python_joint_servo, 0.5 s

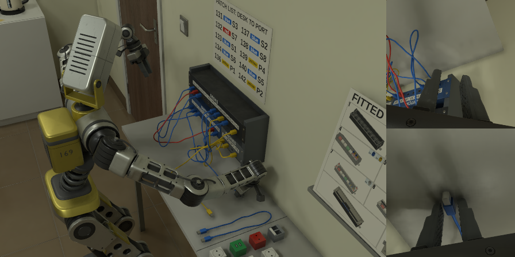R joints 60 39 -66 55 -84 77 82, 544 -262 17, -1 45 -89, -97 -23 -11, 22. L joints 111 84 -88 106 108 -88 -21, 412 360 304, 29 -30 -91, 72 69 0, 28. Torso joints 375. Base. Camera -208 -1341 1245, 37 73 -57, 89 -45 0
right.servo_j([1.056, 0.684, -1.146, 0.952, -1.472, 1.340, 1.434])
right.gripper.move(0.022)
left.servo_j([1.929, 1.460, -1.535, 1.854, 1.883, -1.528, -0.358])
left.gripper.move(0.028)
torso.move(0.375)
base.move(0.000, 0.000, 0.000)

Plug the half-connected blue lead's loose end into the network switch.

right.servo_j([1.074, 0.697, -1.162, 0.982, -1.474, 1.389, 1.533])
right.gripper.move(0.000)
